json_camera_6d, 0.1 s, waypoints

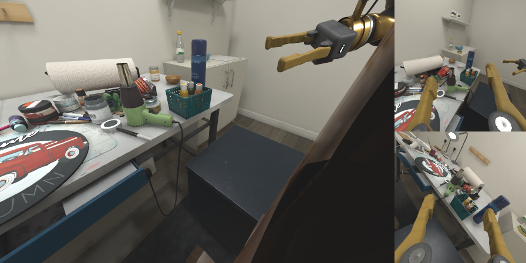R 189 -189 313, -96 10 26, 8 -80 59, 100. L -226 -140 69, 22 -51 83, 91 -19 -36, 100. Camera 253, 1 -81 -59
{"right": {"position": [0.189, -0.189, 0.313], "rotation": [-0.266, -0.589, -0.763, 0.076, -0.802, 0.592], "gripper": 0.100}, "left": {"position": [-0.226, -0.140, 0.069], "rotation": [-0.340, -0.839, -0.424, 0.915, -0.192, -0.355], "gripper": 0.100}}

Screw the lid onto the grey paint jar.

{"right": {"position": [0.132, -0.190, 0.351], "rotation": [-0.414, -0.539, -0.734, 0.004, -0.807, 0.590], "gripper": 0.100}, "left": {"position": [-0.226, -0.140, 0.069], "rotation": [-0.340, -0.839, -0.425, 0.915, -0.190, -0.356], "gripper": 0.100}}
